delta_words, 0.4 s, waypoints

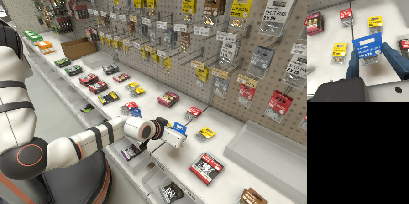R 49 499 468, 54 64 55, 74 -5 -67, 55. Camera 582, -3 60 80, 100 5 0

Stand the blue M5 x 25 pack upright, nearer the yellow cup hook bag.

R left 20 down 2 near 6 tipaway 14 tipright 10 close 9
